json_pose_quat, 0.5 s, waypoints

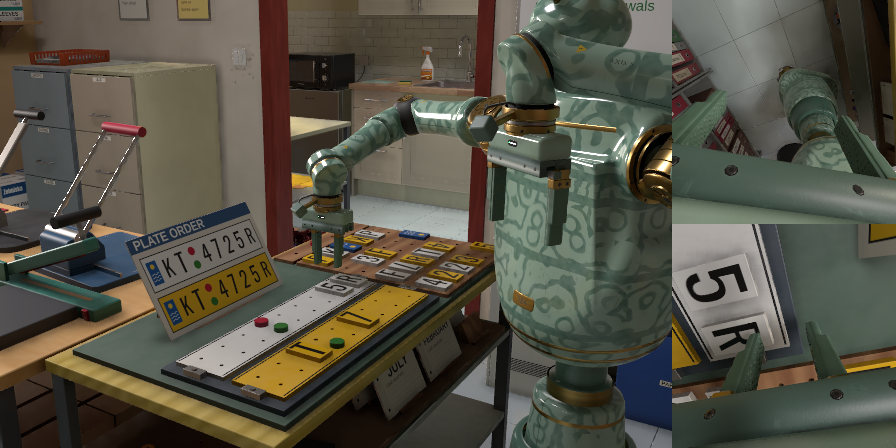R 348 -452 76, 1 2 -100, 56 -83 -1, 44. L 364 266 357, 0 0 -100, 0 -100 0, 110. Base. Camera 946 1026 629, -37 -89 -28, -92 39 -1
{"right": {"position": [0.348, -0.452, 0.076], "rotation": [0.006, -0.956, -0.293, -0.006], "gripper": 0.044}, "left": {"position": [0.364, 0.266, 0.357], "rotation": [0.001, 1.000, 0.000, -0.001], "gripper": 0.110}, "base": [0.000, 0.000, 0.000]}

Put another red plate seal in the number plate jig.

{"right": {"position": [0.288, -0.639, 0.074], "rotation": [0.004, -0.956, -0.293, -0.009]}}
